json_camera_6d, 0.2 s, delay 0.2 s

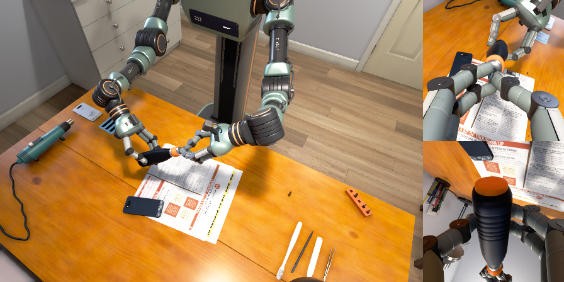R -195 49 806, 55 83 3, 48 -35 80, 29, tips 0 -24 145, 12 22 146, -12 22 146. L -67 23 719, -83 25 50, 8 -84 54, 0, tips 0 5 145, 12 -9 147, -12 -3 144. Camera 799, 2 -62 -78
{"right": {"position": [-0.195, 0.049, 0.806], "rotation": [-0.681, 0.427, 0.595, 0.481, -0.352, 0.803], "gripper": 0.029, "thumb": [0.000, -0.024, 0.145], "index": [0.012, 0.022, 0.146], "middle": [-0.012, 0.022, 0.146]}, "left": {"position": [-0.067, 0.023, 0.719], "rotation": [-0.556, -0.482, -0.677, 0.076, -0.841, 0.536], "gripper": 0.000, "thumb": [0.000, 0.005, 0.145], "index": [0.012, -0.009, 0.147], "middle": [-0.012, -0.003, 0.144]}}

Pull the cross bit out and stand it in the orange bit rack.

{"right": {"position": [-0.195, 0.048, 0.806], "rotation": [-0.679, 0.429, 0.596, 0.482, -0.351, 0.803], "gripper": 0.014, "thumb": [0.000, 0.004, 0.132], "index": [0.012, 0.000, 0.137], "middle": [-0.012, -0.002, 0.136]}, "left": {"position": [-0.061, 0.021, 0.715], "rotation": [-0.556, -0.482, -0.677, 0.075, -0.841, 0.537], "gripper": 0.000, "thumb": [0.000, -0.007, 0.138], "index": [0.012, 0.006, 0.141], "middle": [-0.012, 0.003, 0.141]}}
